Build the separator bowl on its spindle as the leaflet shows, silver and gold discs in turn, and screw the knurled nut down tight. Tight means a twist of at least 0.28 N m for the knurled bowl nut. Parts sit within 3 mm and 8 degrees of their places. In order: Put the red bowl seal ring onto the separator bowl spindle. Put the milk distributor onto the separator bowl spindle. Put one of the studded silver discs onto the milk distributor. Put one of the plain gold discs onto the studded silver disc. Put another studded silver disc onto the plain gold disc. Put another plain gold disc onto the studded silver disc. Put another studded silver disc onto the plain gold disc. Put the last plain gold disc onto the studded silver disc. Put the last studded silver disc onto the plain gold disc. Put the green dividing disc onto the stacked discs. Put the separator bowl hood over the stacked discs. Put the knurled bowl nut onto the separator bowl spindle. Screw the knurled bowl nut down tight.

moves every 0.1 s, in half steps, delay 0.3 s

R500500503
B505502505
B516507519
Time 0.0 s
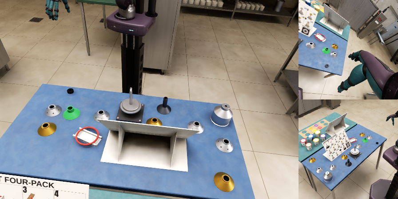C543 R390611526499600500469500405096t515488623i521606624m504606625r487607622l472604602e465521593

R501500496 B530514536
B542520549
B547523555
B545522554
B537518545
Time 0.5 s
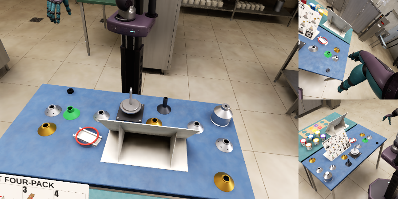C543 R400611507500600500478500402096t515488623i521606624m504606625r487607622l472604602e467521580

B524512530
B509505512
hold
hold
hold
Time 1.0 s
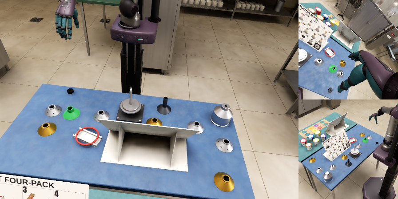C543 R419611478499600501492501400096t515488623i521606624m504606625r487607622l472604602e475521562

hold
hold
hold
hold
hold
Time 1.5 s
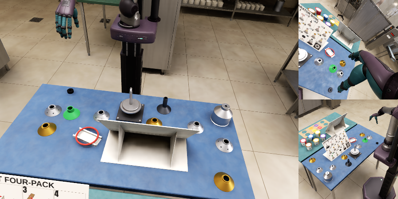C543 R418611479499600500492500400096t515488623i521606624m504606625r487607622l472604602e475521562

Rm500498500
Ri498500500m500481499r500489501l500498501
Ri496500500m500456485r500458494l502476507
Ri495500500m502446462r502437467l506446496
Rm502461457r503451448l507440468
Ri498500500m502484471l505464455
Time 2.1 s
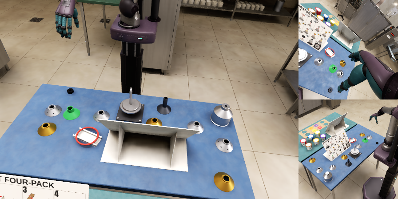C543 R418611480499600500492500400096t515488623i520606624m504592625r487598623l472602604e475521562

Rl501490466
Rm500499494l500501485
Rt500501500i500499500m500500495r500501495
R516500489498502499500t500512501i500489501l500501497
R539500469498508496500t500515501i500487501
